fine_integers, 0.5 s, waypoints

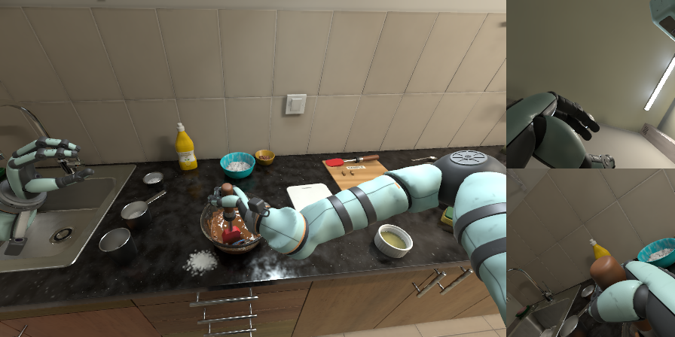R 435 66 239, 9 98 -16, 99 -10 -5, 0, tips 10 54 91, 18 36 61, 4 32 58. L 407 254 374, 21 -98 5, 15 -2 -99, 30, tips 13 -18 104, 18 -61 106, 3 -60 105. Base. Head -6 33. Camera 108 -7 564, 80 -8 -59, -10 -100 1
43459,6612,23943,-14220,-12360,-11597,0,1012,5410,9083,1767,3571,6134,393,3166,5810,40739,25428,37431,-767,20067,-20724,2999,1297,-1791,10446,1769,-6056,10575,292,-6045,10536,0,0,0,-983,5805

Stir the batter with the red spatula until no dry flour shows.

46425,580,23488,-14613,-13016,-11419,0,1413,7762,6961,1678,3264,5500,390,3152,5583,40717,25388,37447,-772,20068,-20718,2985,1287,-1809,10441,1703,-6060,10573,287,-6104,10503,-9,-9,0,-966,5799
